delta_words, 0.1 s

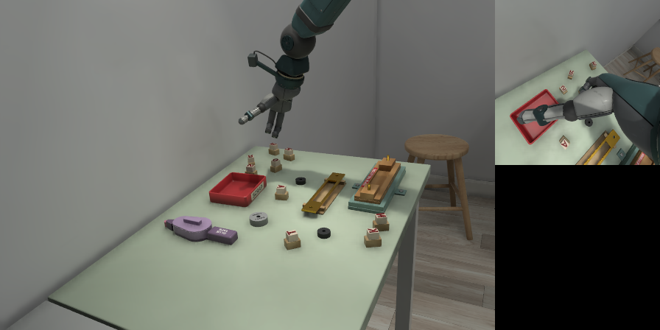R 17 350 992, -36 85 -39, 8 45 89, 69, tips 77 -14 105, 23 68 98, 5 71 104. Base. Camera 473, -4 39 92, 100 10 0

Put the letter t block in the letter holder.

R left 10 down 3 away 8 tipnear 5 cw 14 tipleft 1 open 3t482497508i500500500m500500500 B500500500
